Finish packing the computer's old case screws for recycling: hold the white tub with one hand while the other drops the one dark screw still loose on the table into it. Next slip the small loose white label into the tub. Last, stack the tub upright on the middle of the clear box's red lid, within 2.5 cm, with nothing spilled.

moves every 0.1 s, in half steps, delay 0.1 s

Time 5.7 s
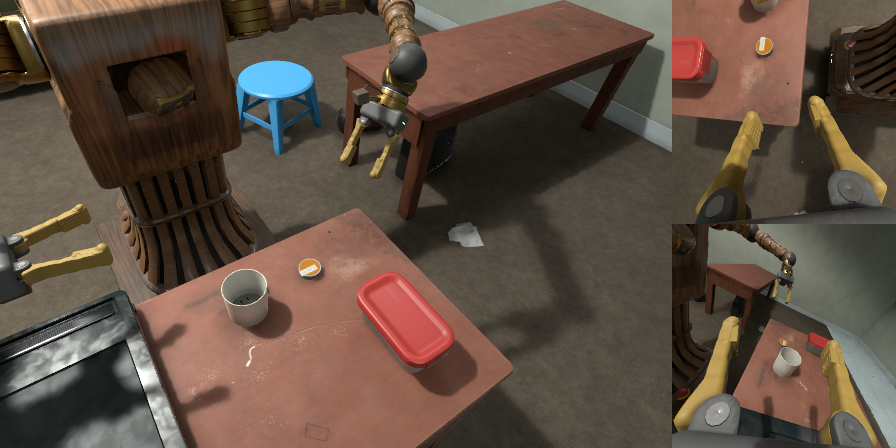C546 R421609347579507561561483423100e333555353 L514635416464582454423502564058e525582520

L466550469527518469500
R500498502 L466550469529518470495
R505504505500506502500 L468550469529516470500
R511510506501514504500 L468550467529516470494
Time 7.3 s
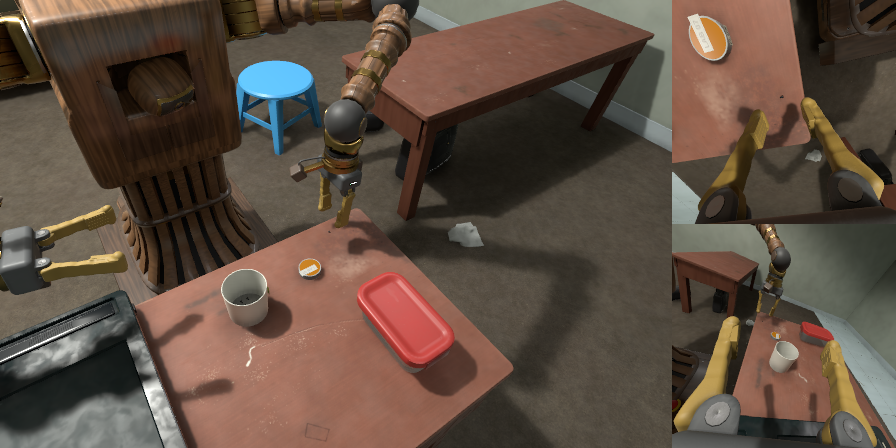C546 R426614349588509547548487413100e315574354 L502655403495600495441501581042e527571475

Re503550493
R500500502500502500500e501542496 L498500500500500498497
R513510506501514504500e505534495 L493510495505504493500
R526522512503528508500e502528498 L488518490510506488500
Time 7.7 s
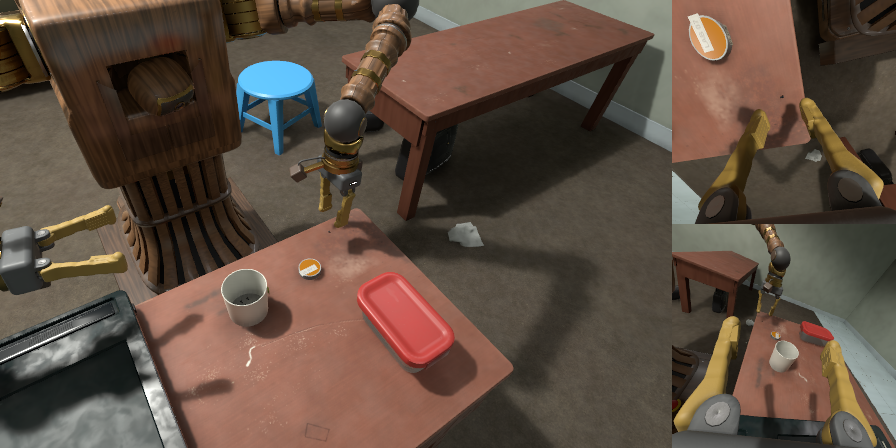C546 R426614349588509547547487413100e311582355 L502655403495600495441502581039e527571474

R535530516506538509500 L488514490510506490500
R538534518506542511500
R538536518504542511500 L498500500
R538536518504542511500
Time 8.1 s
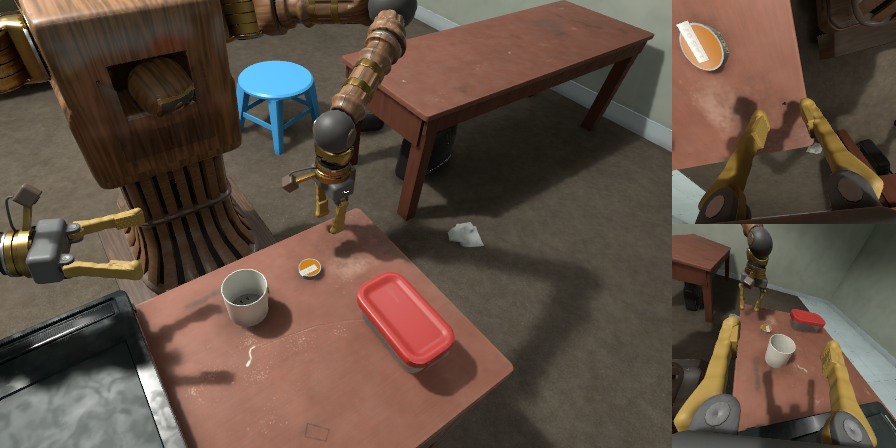C546 R433619351596514526527493404100e309586356 L501657401500600500444500583039e525570467

R538538520504542513500
R536538520506540513500
R534538518506540513500e535606502
R534538518506542511500e547604502
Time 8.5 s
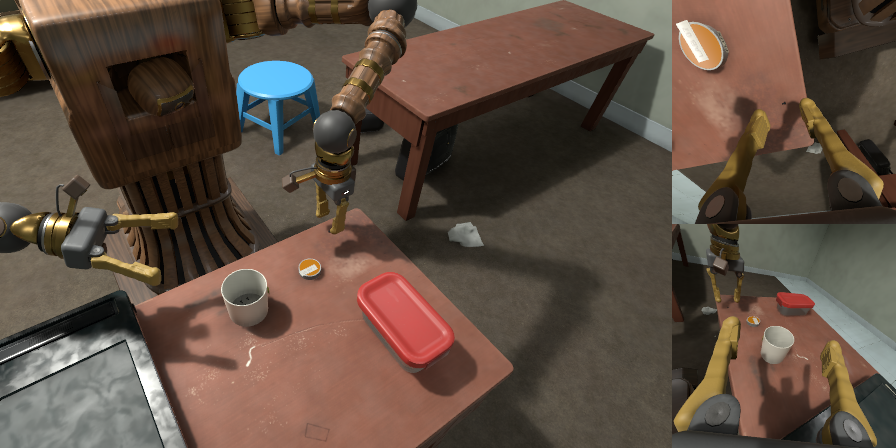C546 R440626355598521502502497400100e310598356 L501657402500600500444500583039e525570468

R535536516504544509500e561596499
R535534516504544509500e571590500
R533534514504542509500e584584503
R531532515506540511500
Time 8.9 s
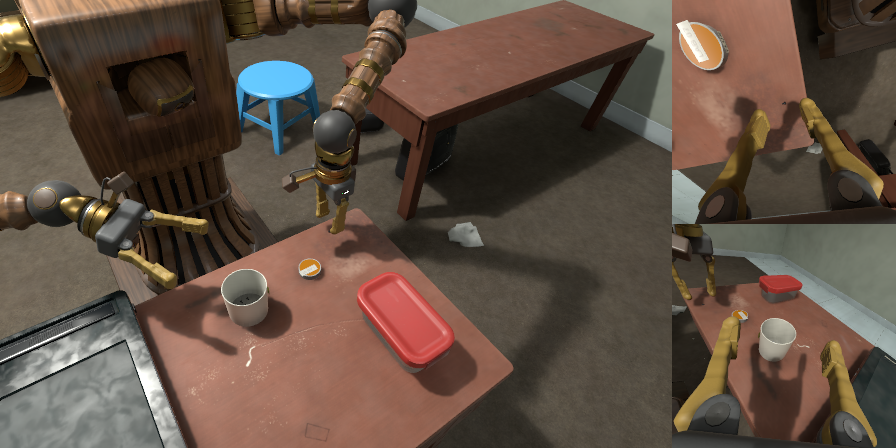C546 R446633357593528477476499403100e318615357 L501657401500600500444500583039e525570468

R527528514504534509500
R521522513503528508500
R512514508
R505506503500508502500
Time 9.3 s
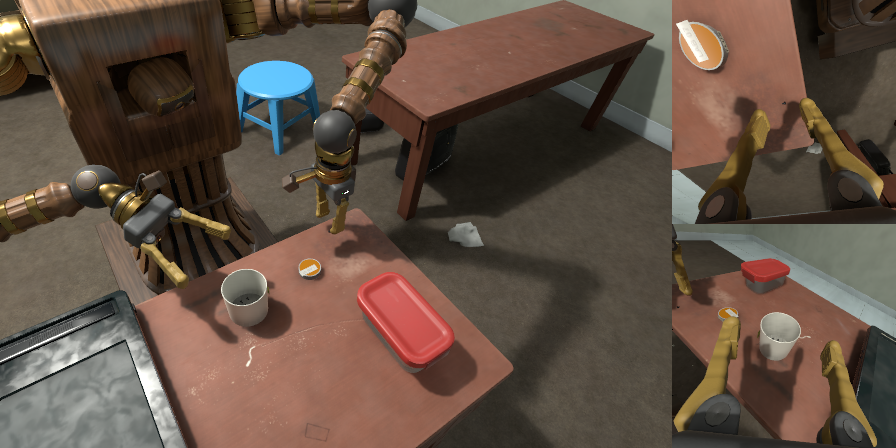C546 R451638359585533460457500410100e332627358 L501657402500600500444500583039e525570468

hold
hold
hold
hold
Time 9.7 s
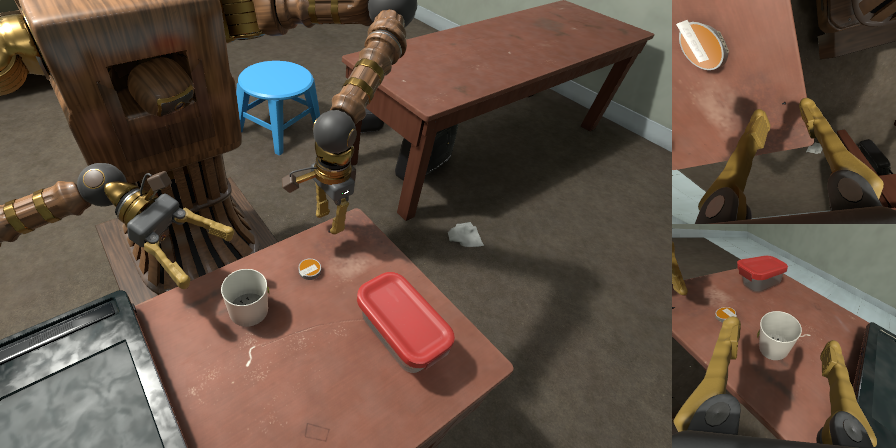C546 R452639359584534458456500410100e334629359 L501657401500600500444500583039e525570468

R498498502 L498498502
hold
L499498504
hold
